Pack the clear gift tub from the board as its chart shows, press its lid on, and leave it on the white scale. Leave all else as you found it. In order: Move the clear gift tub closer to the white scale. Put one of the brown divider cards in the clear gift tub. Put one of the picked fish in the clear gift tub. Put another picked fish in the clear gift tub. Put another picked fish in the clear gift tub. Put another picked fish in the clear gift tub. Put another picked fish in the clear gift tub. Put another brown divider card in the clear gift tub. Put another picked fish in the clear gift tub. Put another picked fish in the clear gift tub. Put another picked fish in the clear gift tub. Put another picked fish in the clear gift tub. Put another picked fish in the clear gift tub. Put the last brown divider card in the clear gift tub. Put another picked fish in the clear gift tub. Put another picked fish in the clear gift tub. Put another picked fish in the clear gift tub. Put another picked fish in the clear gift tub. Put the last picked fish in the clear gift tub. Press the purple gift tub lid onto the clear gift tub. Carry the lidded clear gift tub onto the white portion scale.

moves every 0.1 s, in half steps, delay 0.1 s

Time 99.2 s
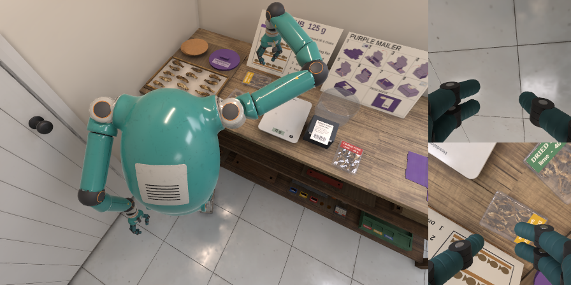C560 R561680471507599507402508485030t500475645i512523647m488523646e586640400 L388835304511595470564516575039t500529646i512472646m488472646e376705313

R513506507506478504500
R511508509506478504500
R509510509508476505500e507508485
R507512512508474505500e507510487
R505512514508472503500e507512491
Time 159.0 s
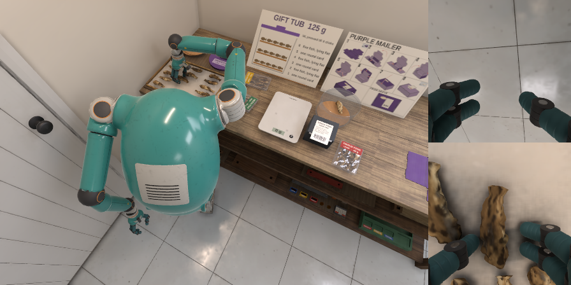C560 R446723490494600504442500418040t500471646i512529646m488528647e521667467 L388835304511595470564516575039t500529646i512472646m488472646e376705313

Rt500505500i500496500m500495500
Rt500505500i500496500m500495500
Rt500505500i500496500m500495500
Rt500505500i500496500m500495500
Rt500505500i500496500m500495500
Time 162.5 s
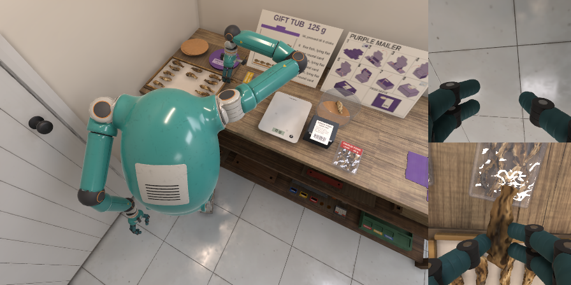C560 R517703464495599489468488406014t500483645i512514646m488515646e579653430 L388835304511595470564516575039t500529646i512472646m488472646e376705313

R619488455492486501500
R619488455492486501500
R619488455492486501500
R619488455492486501500
R621488455494484500500
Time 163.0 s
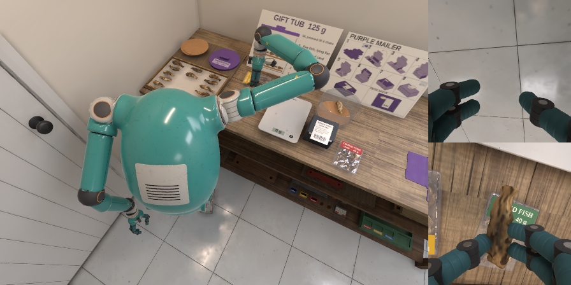C560 R549700452495598482481481404014t500483645i512514646m488515646e588643400 L388835304511595470564516575039t500529646i512472646m488472646e376705313

R619488455494484502500e495474424
R617488456492486503500
R617488456492486503500
R619488453492484501500
R621488455494484500500
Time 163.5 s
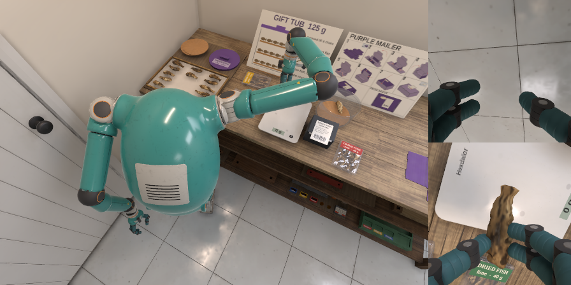C560 R581696440496597475495475403014t500483645i512514646m488515646e587636381 L388835304511595470564516575039t500529646i512472646m488472646e376705313

R621490455494486502500
R619492455492486503500e500502494
R617496456492484503500e504508506
R617500458494484502500e505508514
R617502458494486502500e508512526
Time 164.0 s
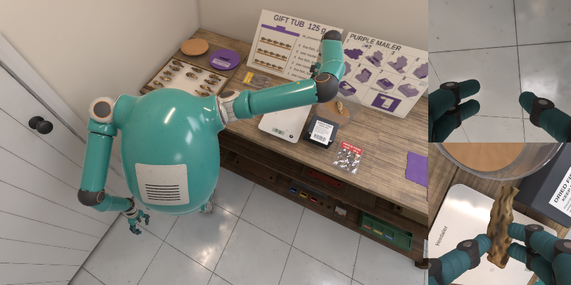C560 R611694429496595469507469405014t500483645i512514646m488515646e586635378 L388835304511595470564516575039t500529646i512472646m488472646e376706313

R615502458492486503500
R598504465492486501500
R572504475496490500500
R543502485498494500500
R518502497
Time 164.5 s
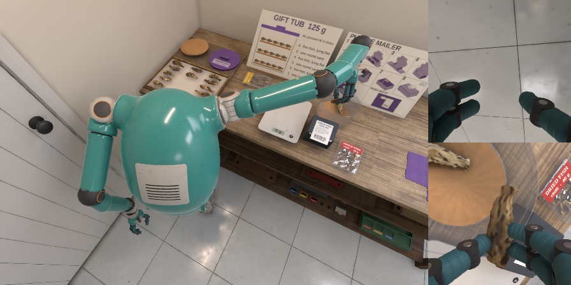C560 R639694418496593464519465408014t500483645i512514646m488515646e588639386 L388835304511595470564517575039t500529646i512472646m488472646e376706313

hold
hold
hold
R498524498
R498550496
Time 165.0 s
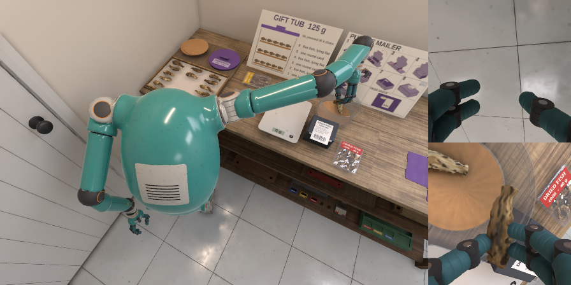C560 R641695418497593463520465409014t500483645i512514646m488515646e588640388 L388835304511595470564516575039t500529646i512472646m488472646e376705313

R496564496
R496566496
R496564496
R496560496
R496548498
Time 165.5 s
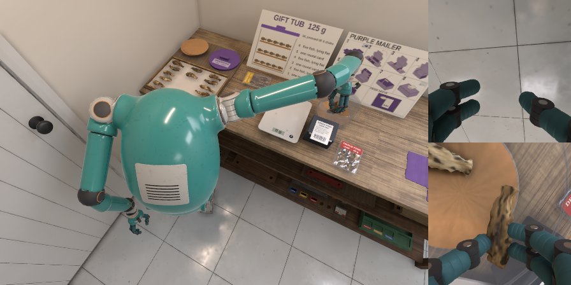C560 R640710417497593463520464409014t500483645i512514646m488515646e589641388 L388835304511595470564517575039t500529646i512472646m488472646e376705313

R498536498
R498528498
R498526498
R500516498
R500504500
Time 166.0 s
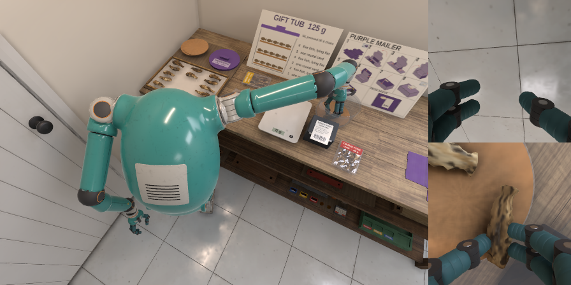C560 R639721416497593463520464409014t500483645i512514646m488515646e589642389 L388835304511595470564516575039t500529646i512472646m488472646e376705313

hold
hold
R500500500t500505499i500495499m500496499
Rt500502500i500498500m500499500
Rt500499500i500501500m500501500
Rt500498500i500502500m500502500
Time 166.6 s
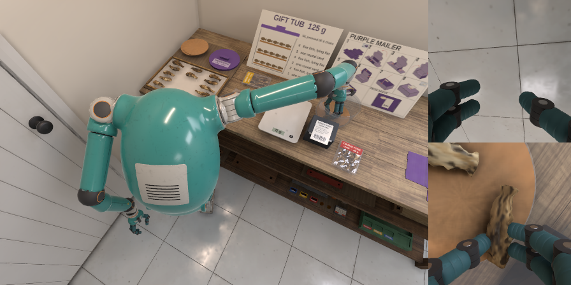C560 R639721416497593463520464409014t500483645i512514647m488515646e589642389 L388835304511595470564516575039t500529646i512472646m488472646e376705313

Rt500497500i500504500m500504500
Rt500496500i500505500m500505500
Rt500493500i500509500m500507500
Rm500506500
hold
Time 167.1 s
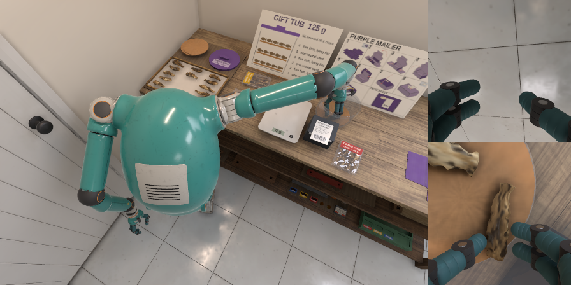C560 R639721416497593463520464409025t500478646i512520647m488520646e589642389 L388835304511595470564516575039t500529646i512472646m488472646e376705313

Rm500503500
R500496500t500498500
R500478500t500498500
R502454502
R502428504
